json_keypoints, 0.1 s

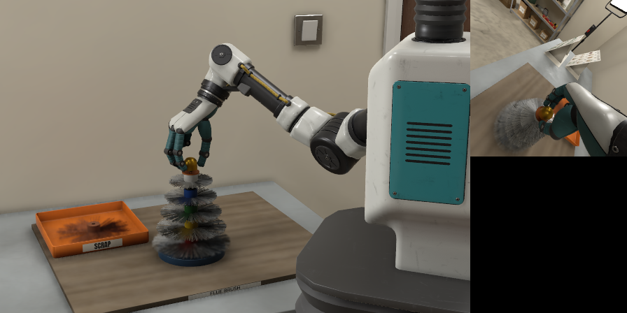R 535 -397 982, 0 -1 -100, 61 79 -1, 31, tips 15 24 124, 24 70 125, 7 70 125, -10 40 64, -22 39 58. Base. Camera -97 1001 1468, 34 -89 -29, -93 -36 0
{"arm": {"points": [535.6, -396.3, 1102.5, 519.5, -417.2, 982.7, 550.6, -376.9, 982.3], "thumb": [15.3, 23.8, 124.4], "index": [23.8, 69.7, 125.2], "middle": [6.5, 69.8, 124.8], "ring": [-9.9, 40.4, 63.8], "little": [-21.6, 39.2, 57.9]}, "base": [0.0, 0.0, 0.000]}

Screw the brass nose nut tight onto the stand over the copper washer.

{"arm": {"points": [536.0, -395.8, 1103.2, 527.0, -418.9, 983.1, 544.8, -371.3, 983.4], "thumb": [15.4, 23.6, 124.5], "index": [23.7, 70.2, 125.9], "middle": [6.6, 69.9, 124.8], "ring": [-9.9, 40.3, 65.5], "little": [-21.4, 38.9, 58.9]}}
